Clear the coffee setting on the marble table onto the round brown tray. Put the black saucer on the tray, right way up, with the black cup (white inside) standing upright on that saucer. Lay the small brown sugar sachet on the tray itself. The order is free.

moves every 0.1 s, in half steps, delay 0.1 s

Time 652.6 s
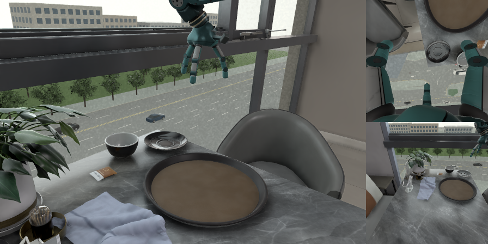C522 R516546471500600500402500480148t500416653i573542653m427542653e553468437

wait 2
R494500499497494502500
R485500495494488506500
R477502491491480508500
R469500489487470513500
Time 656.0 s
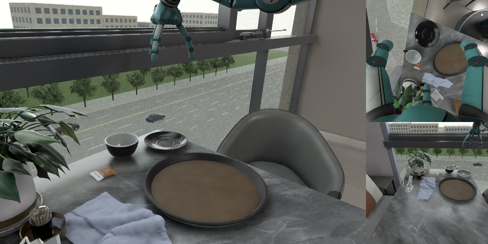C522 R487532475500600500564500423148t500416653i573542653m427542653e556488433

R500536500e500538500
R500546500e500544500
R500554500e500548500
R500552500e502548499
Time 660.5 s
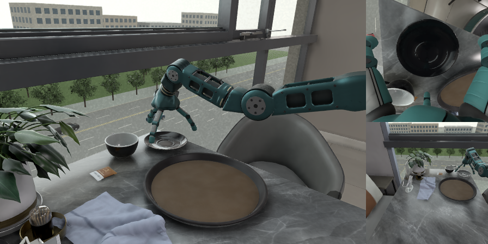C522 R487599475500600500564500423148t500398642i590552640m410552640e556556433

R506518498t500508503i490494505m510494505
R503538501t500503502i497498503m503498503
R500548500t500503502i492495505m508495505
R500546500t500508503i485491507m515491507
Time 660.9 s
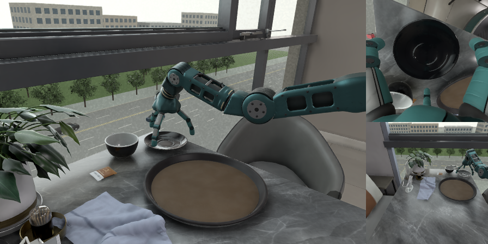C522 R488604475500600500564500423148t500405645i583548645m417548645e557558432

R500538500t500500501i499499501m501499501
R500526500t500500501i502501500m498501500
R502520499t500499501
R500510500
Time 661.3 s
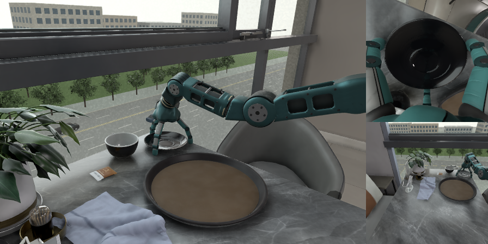C522 R488611475500600500564500423148t500406646i579546648m421546648e558561432

R500504500
hold
Rt500504502i499499501m501499501
Rt500509505i494497504m506497504
Rt500512505i490494505m510494505
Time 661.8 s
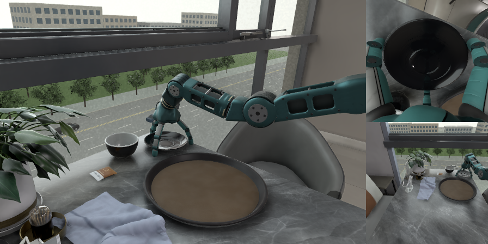C522 R488612475500600500564500423148t500408648i580546648m420546648e558561432

Rt500499499i489494504m511494504
Rt500501500i496498502m504498502
Rt500508503i488493505m512493505
Rt500517506i477487507m523487507
Rt500519505i473485507m526485507
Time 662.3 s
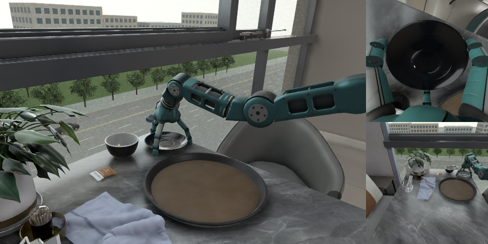C522 R488611475500600500564500423148t500412650i576544650m424544650e558561432

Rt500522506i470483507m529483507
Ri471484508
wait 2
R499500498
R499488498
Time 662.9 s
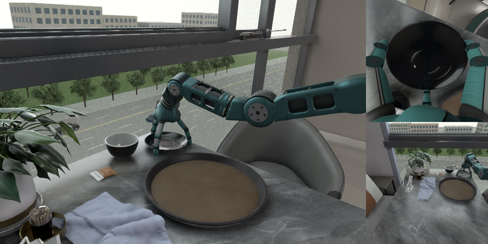C522 R488611475500600500564500423148t500414651i574543651m426543651e558561432

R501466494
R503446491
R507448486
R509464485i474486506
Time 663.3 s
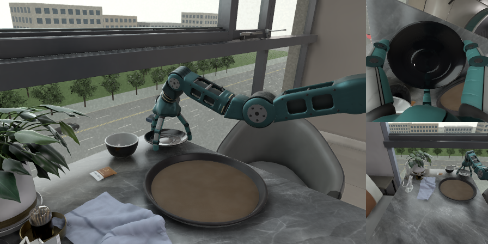C522 R488606474500600500564500423148t500414651i572542652m426543651e557561432

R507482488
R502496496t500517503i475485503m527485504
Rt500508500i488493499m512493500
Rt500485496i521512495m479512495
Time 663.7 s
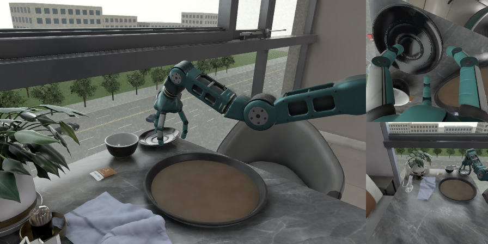C522 R489601472500600500564500423094t500438657i545526658m455526658e558562431

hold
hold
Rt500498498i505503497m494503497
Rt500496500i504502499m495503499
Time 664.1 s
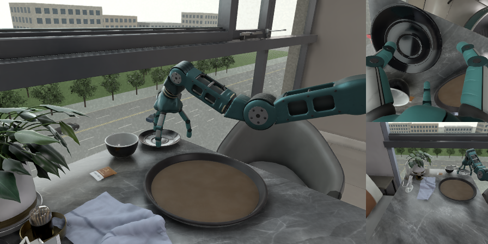C522 R489601472500600500564500423139t500422653i567539653m434538653e558562431

Rt500492499i508504498m492505498
Rt500486495i513508495m487508495
Rt500485493i513508493m487507493
Rt500488494
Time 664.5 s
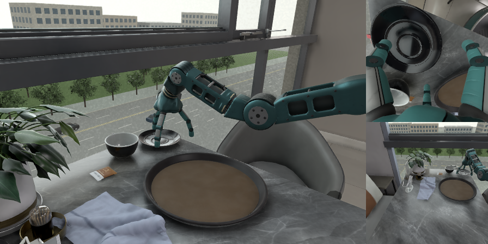C522 R489601472500600500564500423148t500411650i576544650m424544650e558562431

hold
Rt500499499
hold
Rt500502500
hold
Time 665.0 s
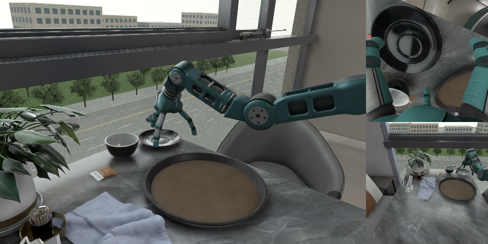C522 R489601472500600500564500423148t500404645i583548646m417548645e558562431

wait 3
R494502506501498502500t500497498i502501498m497502498
R487504513502494503500
R475506528505488504500i502501498m498501498
R467512538505484504500
R466522536505486504500
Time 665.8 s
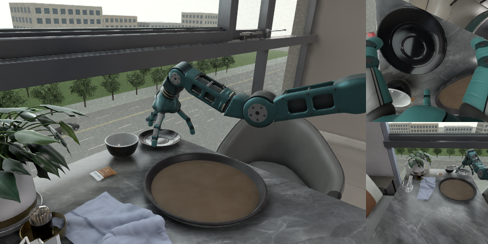C522 R487602475498600502567502426148t500402644i585549644m415549644e557559432

R475532528505490504500
R488534515
R496534505502498503500
R498526501
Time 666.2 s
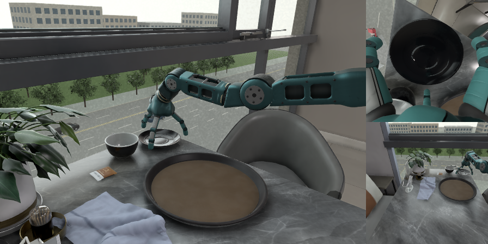C522 R482608481496600504573505432148t500402643i585549644m415549643e555549435

R502520499
R506508494499500498500
R513504487497500495500
R519498481495500496500
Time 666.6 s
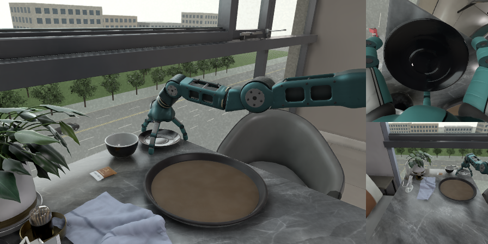C522 R482612481495600504573506432148t500402643i585549643m415549643e556552435

R522496479495500496500
R520498480495500496500
R518498484497500495500
R512498490
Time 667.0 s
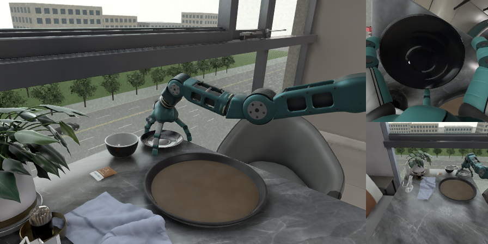C522 R486611477499600501573502432148t500400643i585549643m415549643e558560433

hold
hold
Rt500502501
R498500501i498499502m501499502
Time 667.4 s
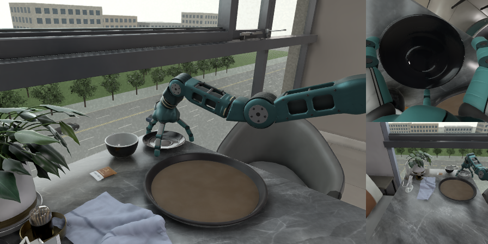C522 R488611475500600500573500432148t500401643i585549643m415549643e558562433

R493500507500508500500t500501501i496498504m503498503
R488502510500516500500i496497503m504498503
R489504509500518500500t500499500i495497504m505497504
R495508503500516500500t500505503i493496504m507496504
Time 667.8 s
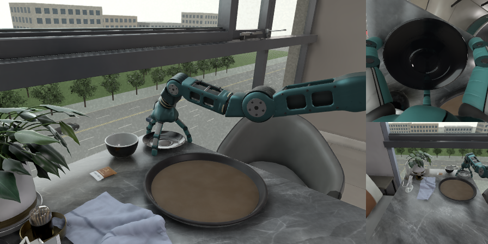C522 R486612477500600500568500427148t500402644i582547647m417548646e557558433

Rt500503501i498499501m502499501
Rt500506504i498499501m502499502
Rt500502501i494497503m505497503
Rt500509504i484491507m515491507
Rt500517506i473484509m526485509
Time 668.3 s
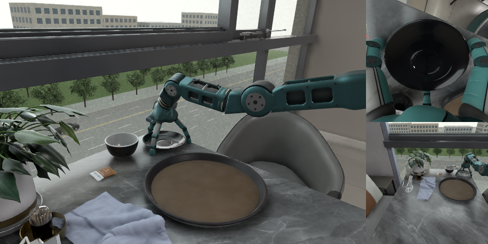C522 R486612477500600500564500423148t500406647i580546648m419547648e555554434

Rt500519506i471483508m528484508
R500512500t500518506i470483508m528484508
Rt500519506i470483508m528484507
hold
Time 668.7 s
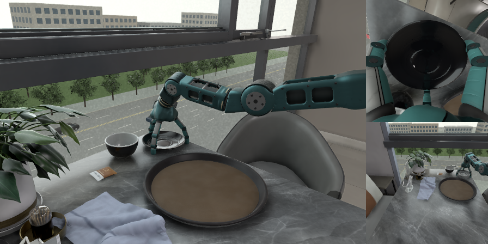C522 R486611477500600500564500423148t500414650i574542651m427542651e555553434

hold
R501508502
R501502502
R501492502
R500480500
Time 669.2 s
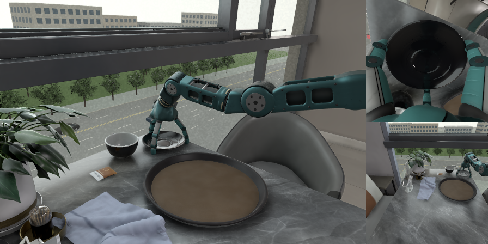C522 R486611477500600500564500423148t500413650i574542651m427542651e555554433

R501462497i471482507m525485507
R503448493
R505454490i471482507
R506468487i472482507m525485506
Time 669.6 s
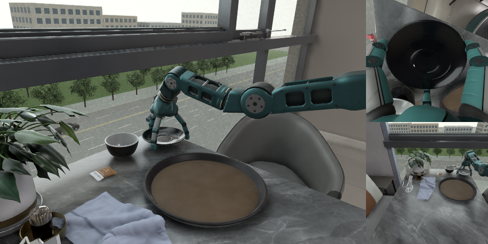C522 R486605477500600500564500423148t500412650i573542651m428542652e556555433

R503484491i472481507m525484506
R502494496i472481507m525484506
Ri472481507m525484506
Ri472481507m525484506
R502496499i472481507m525484506
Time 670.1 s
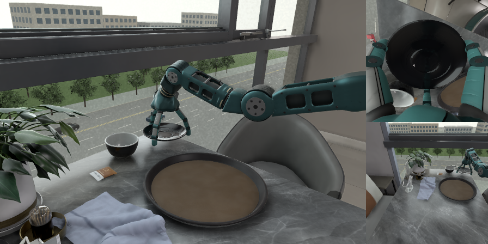C522 R487601475500600500564500423148t500412650i573542651m428542652e556556432

R505496490i472480507m524484506
R512498478500496500500i472480507m524484506
R524498456500492500500i472480507m524484506
R536498434500490500500i472480507m524484506
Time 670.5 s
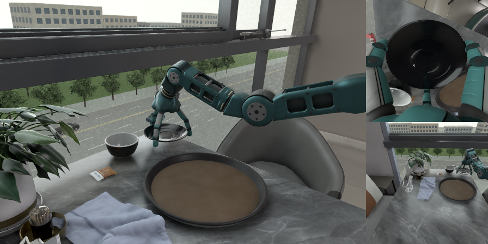C522 R488601472500600500565500424148t500412650i573542651m428542652e557560431

R545498416500486500500t501521506i473480507m524484506
R550496408500484500500t501521506i473479507m524484506
R552496407499484498500t501521506i473479507m524484506
R550498405499484498500t501521506i473479507m524484506
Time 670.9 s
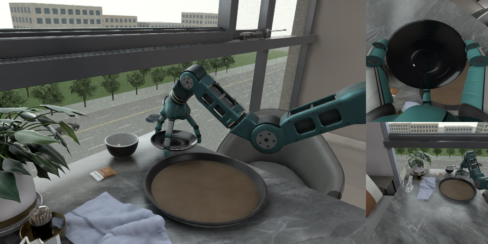C522 R497601455499600501572501431148t500412650i573542651m428542652e562576423

R550498405499484498500t501521506i473479507m523484506
R551498402499484498500t501521506i473478507m523484506
R550498405499484498500t501521506i473478507m523483506
R549500406499484498500t501521506i473478507m523483506
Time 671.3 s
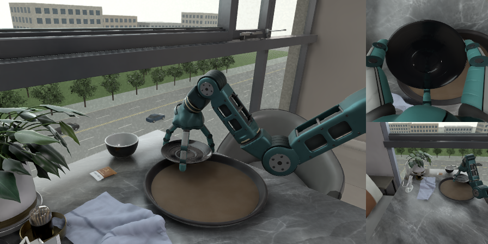C522 R508601435500600501580501440148t500412650i573542651m428542652e569587413

R541510421499486498500t501521506i473478507m523483506
R533520438499490498500t501521506i474478507m523483506
R519528466499494498500t501521506i474477507m523483506
R507528488t501521506i474477507m523483506
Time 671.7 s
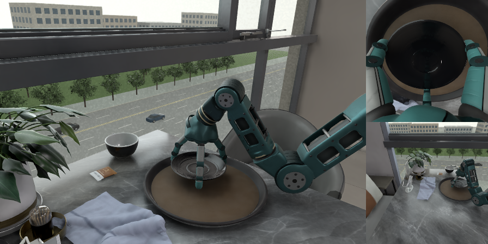C522 R516604420500600501585500447148t500412650i573542651m428542652e575594404

R500524500t501521506i474477507m522483506
R500518500t501516505i480484507m517487506
R500510500t500505502i493494503m506496502
R500504500t500499500i500500501m499500500
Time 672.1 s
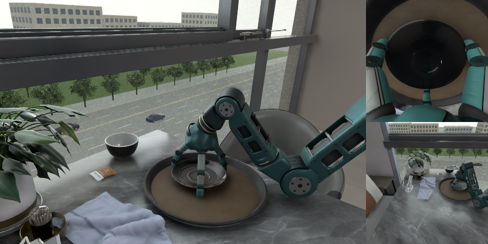C522 R516609419500600500585500448148t500412650i574542651m428542652e578597403

Rt500499500i501500500
R500498500t500499500i501500500m499501500
Rt500499499i500500499
Rt500496498i503502498m496502498
Rt500493495i507504494m492505494
Rt500496497i506504496m493504495
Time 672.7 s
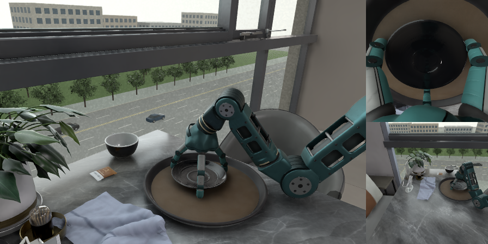C522 R516609419500600500585500448148t500408648i577544650m424544651e578597403

Rt500499499i503502497m496502497
R500492500
R500480500t500504503i499500501m501499501
R492460505501500502500t500511506i495497504m506496504
